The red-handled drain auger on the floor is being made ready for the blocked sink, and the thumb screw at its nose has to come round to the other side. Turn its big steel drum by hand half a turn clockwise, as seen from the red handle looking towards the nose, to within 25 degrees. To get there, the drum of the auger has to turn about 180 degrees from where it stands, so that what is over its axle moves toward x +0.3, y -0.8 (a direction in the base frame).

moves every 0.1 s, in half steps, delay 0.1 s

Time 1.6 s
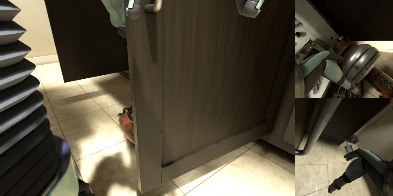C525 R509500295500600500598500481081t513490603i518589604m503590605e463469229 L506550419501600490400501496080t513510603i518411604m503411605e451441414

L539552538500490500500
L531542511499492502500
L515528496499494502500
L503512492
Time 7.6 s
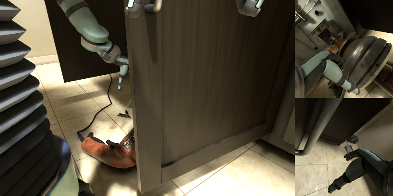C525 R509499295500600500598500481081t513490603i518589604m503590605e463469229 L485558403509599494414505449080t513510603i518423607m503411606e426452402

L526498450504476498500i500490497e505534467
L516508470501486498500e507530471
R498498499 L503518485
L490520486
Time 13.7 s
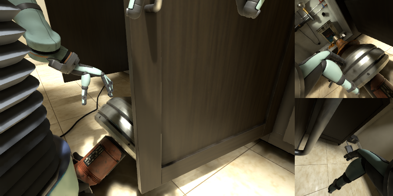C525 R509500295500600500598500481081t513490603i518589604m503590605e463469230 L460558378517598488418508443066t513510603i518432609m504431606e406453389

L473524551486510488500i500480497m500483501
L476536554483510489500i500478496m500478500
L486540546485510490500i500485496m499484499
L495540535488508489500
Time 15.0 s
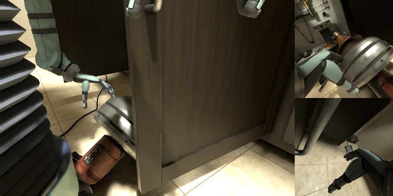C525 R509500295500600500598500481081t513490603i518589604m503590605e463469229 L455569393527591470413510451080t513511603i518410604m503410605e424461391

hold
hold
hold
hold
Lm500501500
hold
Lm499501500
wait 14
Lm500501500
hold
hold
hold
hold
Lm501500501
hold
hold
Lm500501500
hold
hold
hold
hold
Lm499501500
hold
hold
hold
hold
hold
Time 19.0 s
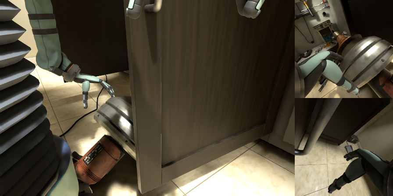C525 R509500295500600500598500481081t513490603i518589604m503590605e463469229 L456569393527591470413510451080t513511603i518411604m504410605e424461391

hold
Lm500502500
hold
hold
Lm500501500
hold
hold
hold
hold
hold
hold
hold
hold
hold
Lm501501500
hold
hold
hold
hold
hold
Lm500501501
Lm499501501
hold
hold
hold
hold
hold
hold
Lm500501500
hold
hold
hold
hold
Lm500502499
hold
hold
hold
hold
Lm500501501
hold
hold
hold
Lm501501501
hold
hold
hold
Lm500501500
hold
hold
Lm499501500
hold
hold
hold
hold
hold
Lm500501500
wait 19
Lm501501500
hold
hold
Lm500501500
hold
hold
hold
hold
Lm499501500
hold
hold
hold
hold
hold
hold
hold
Lm500501501
hold
hold
hold
hold
Lm501501500
hold
hold
hold
hold
Lm500501500
hold
hold
hold
hold
Lm499501500
hold
hold
hold
hold
hold
hold
Lm500501500
hold
Lm501501500
hold
hold
hold
hold
hold
hold
hold
hold
Lm500501500
hold
hold
hold
Lm499501500
Lm499501501
hold
hold
Lm500502500
hold
hold
hold
hold
hold
hold
hold
Lm501501500
hold
hold
hold
hold
hold
hold
hold
hold
L498498513502502501500m500501501
L499500526503504502500
L500508517
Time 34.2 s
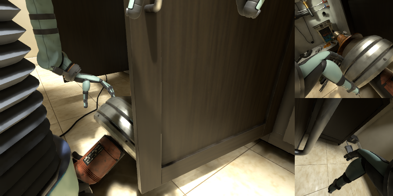C525 R509500295500600500598500481081t513490603i518589604m503590605e463469229 L455570395526592470413509452080t513511603i518411604m504411606e425461391

L497516501498502499500m500499499
L490518486
L480516479
L477514480
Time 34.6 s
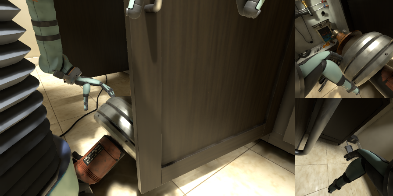C525 R509500295500600500598500481081t513490603i518589604m503590605e463469229 L454573395527591470412511453080t513511603i518405601m504404603e429467383

L479514481i500507503m499507502
L483506479501498506500i500512505m499513504
L493492474503496509500i500516507m499516505
L500484471503498509500i501519508m500519505
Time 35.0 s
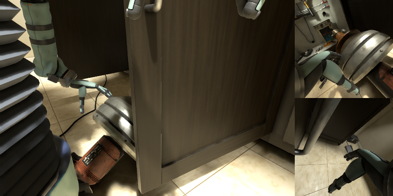C525 R509500295500600500598500481081t513490603i518589604m503590605e462469230 L452574393527593473414510450080t513511603i516400599m502399602e426466385

L502480468504500508500i502521508m502521505
L501482467504500508500i502522508m503522504
L500482468504498508500i503522507m503523504
L500484468504498508500i503523507m503523503e474482507
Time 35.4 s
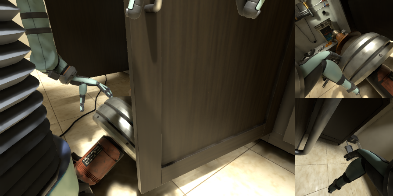C525 R509500295500600500598500481081t513490603i518589604m503590605e462469229 L454569389523595479415509447080t513511603i516405602m501404604e418459390

L500484468504500508500i503523507m503523503
L499486466504500508500i503523506m503523502
L499488466504500508500i502523506m503523502
L497492464504498508500i502523506m503523502
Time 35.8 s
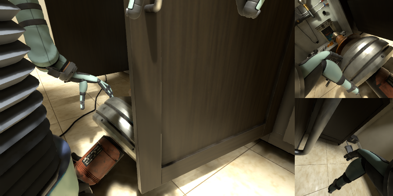C525 R509500295500600500598500481081t513490603i518589604m503590605e462469229 L456566385520597485417509445080t513510603i518408603m503408605e412456390

L498492463504498508500i502523505
L501492462503500509500m503523501
L501494462503500509500i501523505
L501496462503500509500m502523501
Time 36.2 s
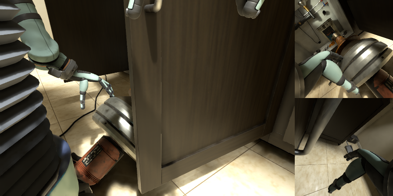C525 R509500295500600500598500481081t513490603i518589604m503590605e462469230 L458564382517598490419508442080t513510603i519410604m504409605e407455386

L503496463503500509500
L503498463502500508500
L503498463502500508500i499522505
L504500462503500509500m502523502
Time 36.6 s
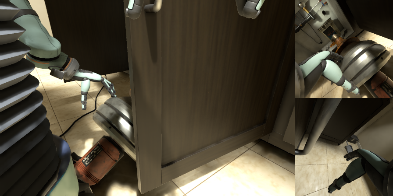C525 R509500295500600500598500481081t513490603i518589604m503590605e462469230 L461562377513599496421508439080t513510603i519410604m503409605e403456380

L504500462503500509500
L504502462502500508500
L505502467501500510500i499522505m502524502
L512490482499500509500i499523505e499506490
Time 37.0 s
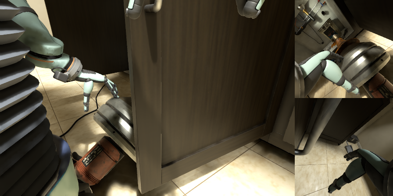C525 R509500295500600500598500481081t513490603i518589604m503590605e462469230 L464560372509600502422508437080t513510603i519410604m503409605e403459376

L518478498498500506500m502524501
L504470512494504501500
L479468527491508496500i499511502m501513499
L460486553485512487500i500501500m500499500
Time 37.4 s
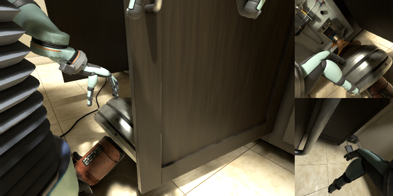C525 R509500295500600500598500481081t513490603i518589604m503590605e463469229 L465555375508600499421506439066t513510603i518431609m505431606e401455380

L450508575479514481500i500484497m499484500e497468544
L450530577476514482500i500480496m498481499e542486570
L457544575477514484500i500483496m498485499
L475548570478514483500m499492499
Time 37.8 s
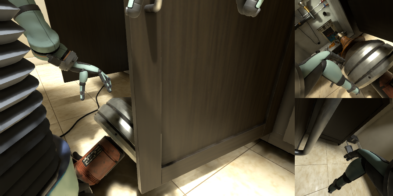C525 R509500295500600500598500481081t513490603i518589604m503590605e463469230 L455560389519597484416507446080t513510603i518417606m504416606e403450389

L488550557481512485500
L499536538485510490500
L504514515
hold
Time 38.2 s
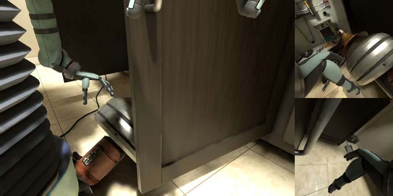C525 R509500295500600500598500481081t513490603i518589604m503590605e463469229 L454569399526591469412509453080t513510603i518412605m503411605e425462391

hold
hold
L513510480500506500500
L525524463497512501500
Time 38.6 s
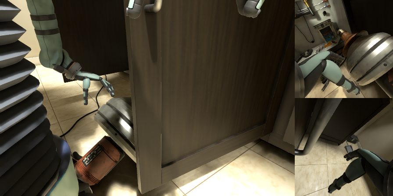C525 R509500295500600500598500481081t513490603i518589604m503590605e463469229 L455571397526591469412509454080t513510603i518412604m503410605e426463389

L508524467
L483518474
L478518476e521536432
L478516475i501508503m500507501e519532436
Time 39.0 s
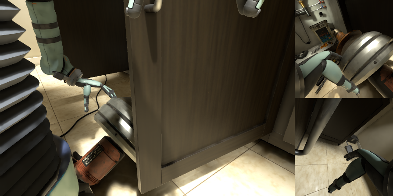C525 R509500295500600500598500481081t513490603i518589604m503590605e463469230 L454574393526591468411510456080t513510603i517401599m503401603e431470379

L481510475503498507500i502513506m500512503e485494504
L488496471505498511500i502517508m501516504
L496484463505500511500i503521509m501520505
L497482462503500509500i503524509m502522505
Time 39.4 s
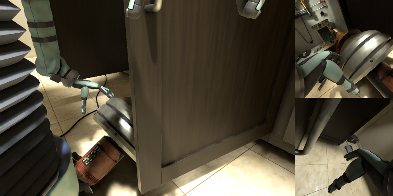C525 R509500295500600500598500481081t513490603i518589604m503590605e462469230 L454573391525593473413510453080t513511603i515399598m501398601e424464387

L496484463503500509500i503526510m503524505
L497482464506500509500i504527509m504527505
L497484464506500509500i504528509m504529505
L497488464503500509500i504529508m504529504
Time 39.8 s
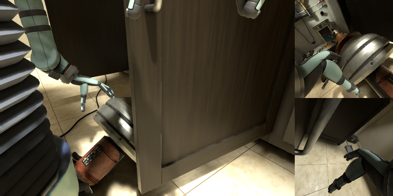C525 R509500295500600500598500481081t513490603i518589604m503590605e462469229 L456569387522595479414509449080t513511603i516404601m502402603e415458390

L496490463503500509500i503529508m503529503
L494492462503500509500i503529507m503529502
L494494459503498509500i502530507m502529502
L495494461503498509500i502530506m502530501
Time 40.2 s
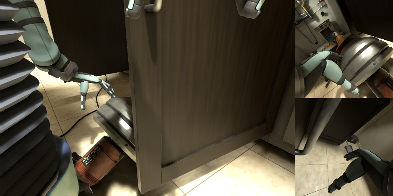C525 R509500295500600500598500481081t513490603i518589604m503590605e462469230 L457565383519597485417508445080t513510603i519407603m503406604e407456385

L495496461502500511500i501531506m502530501
L495498461504502512500
L496500459504500512500m502530501
L498502460502500511500i499530505
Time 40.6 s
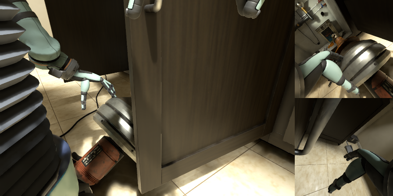C525 R509500295500600500598500481081t513490603i518589604m503590605e462469230 L460563378515599492418508443080t513510603i520409603m503408604e401456377

L499502458501500510500m502530500
L499502458501500510500m502530500
L501504460502500511500i499529505m502531500e502510479
L500506461502500511500i498529505e508510488
